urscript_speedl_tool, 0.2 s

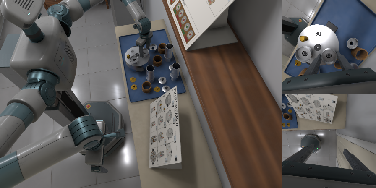R -163 735 141, 0 100 0, 1 0 -100, 128. L -11 1085 918, 0 100 0, 60 0 80, 64. Base. Camera 1209, -3 88 47, 100 4 0

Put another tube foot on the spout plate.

speedl(in_tool([0.000, 0.000, 0.000, 0.00, 0.00, 0.00]), a=5) # right
rq_move(0) # right
speedl(in_tool([0.000, 0.000, 0.000, -0.02, -0.03, 0.00]), a=5) # left
rq_move(99) # left
set_base([0.000, 0.000, 0.00])
